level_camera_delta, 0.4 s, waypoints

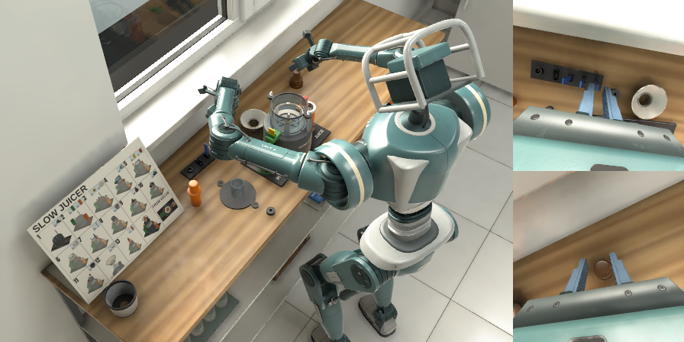R 155 1393 1655, -40 76 51, 78 -1 63, 40. L -131 1371 1318, -19 97 17, 66 0 75, 16. Base. Camera 2271, 0 78 63, 100 0 0

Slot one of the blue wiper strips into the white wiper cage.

R500500500 L503531498500498500500
